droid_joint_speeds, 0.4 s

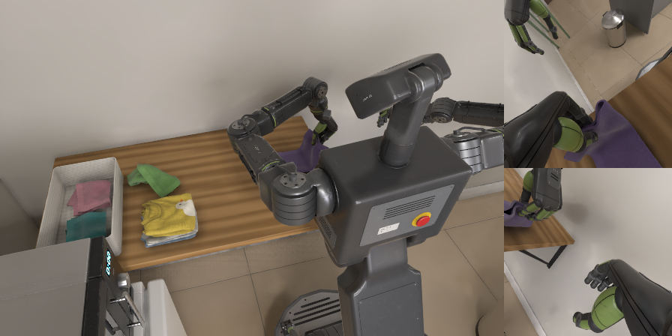R joints 52 94 -70 129 53 -27 34, 418 -314 1000, 24 9 -97, 89 36 26, 53, tips 15 13 125, 21 80 125, 4 80 125, -12 81 121, -27 83 110. L joints 79 8 -79 81 84 -83 -24, 450 -51 988, 3 37 -93, 9 93 37, 2, tips 14 -34 125, 20 -51 126, 3 -50 127, -12 -47 122, -28 -49 109. Torso joints 476. Base. Camera -444 442 1863, 68 -19 -71, -29 -95 -3

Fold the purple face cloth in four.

[0.00, 0.00, 0.00, 0.00, 0.01, 0.00, 0.00, 0.46, 0.000, 0.000, 0.000, 0.000, 0.000, 0.000, 0.000, 0.000, 0.000, 0.000, 0.000, 0.000, 0.000, 0.000, 0.000, -0.18, 0.38, 0.30, 0.29, 0.12, 0.16, -0.19, 1.00, 0.000, 0.000, 0.000, 0.000, 0.000, 0.000, 0.000, 0.000, 0.000, 0.000, 0.000, 0.000, 0.000, 0.000, 0.000, -0.001, 0.000, 0.000, 0.000]
